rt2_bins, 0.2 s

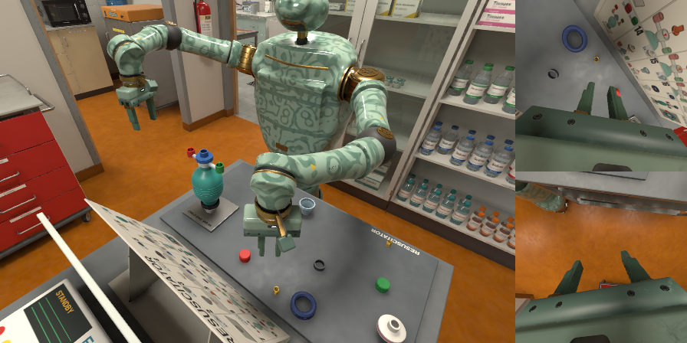R 557 -282 238, 0 0 -100, 95 33 0, 70. L 632 295 140, 0 0 -100, 62 -78 0, 24. Base. Camera 925 489 625, -62 -49 -61, -63 77 2

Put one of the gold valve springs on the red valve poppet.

0 128 128 128 128 128 128 92 134 147 100 128 128 131 198 128 128 128
